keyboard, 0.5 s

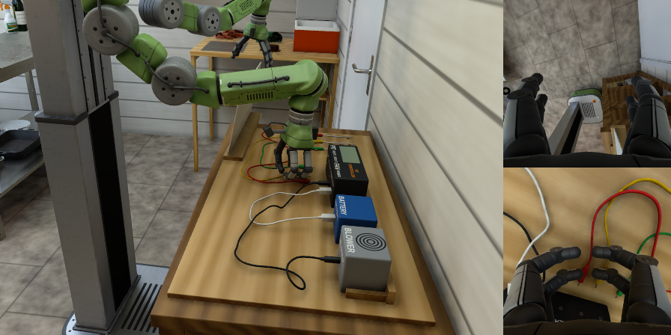R 114 502 978, -10 99 -3, -31 0 95, 13, tips 18 -15 129, 18 14 129, -18 14 130, -18 -14 129. L 13 367 1738, -12 98 15, 91 17 -38, 126, tips 18 74 147, 18 -74 147, -18 -74 147, -18 74 147. Base. Camera 535, 1 44 90, 100 -3 0

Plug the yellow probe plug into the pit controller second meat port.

R> a1 f19 q1 index 0 2 1 middle 0 1 1 ring 0 -2 1
